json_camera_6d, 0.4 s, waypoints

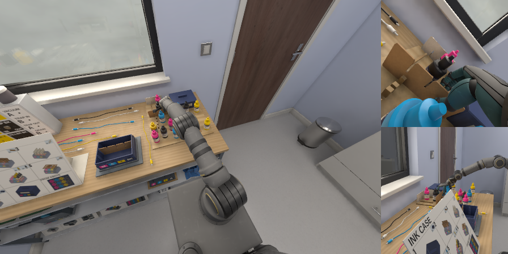R -194 -132 945, -5 49 87, -28 -84 46, 19, tips 13 24 105, 20 55 105, 5 55 106. Base. Camera 710, 0 -63 -78
{"arm": {"position": [-0.194, -0.132, 0.945], "rotation": [-0.958, 0.223, -0.183, -0.284, -0.840, 0.462], "gripper": 0.019, "thumb": [0.013, 0.024, 0.105], "index": [0.020, 0.055, 0.105], "middle": [0.005, 0.055, 0.106]}, "base": [0.000, 0.000, 0.000]}

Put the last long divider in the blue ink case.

{"arm": {"position": [-0.194, -0.132, 0.945], "rotation": [-0.958, 0.222, -0.181, -0.282, -0.842, 0.461], "gripper": 0.002, "thumb": [0.013, 0.033, 0.105], "index": [0.020, 0.046, 0.105], "middle": [0.005, 0.045, 0.106]}, "base": [0.000, 0.000, 0.000]}
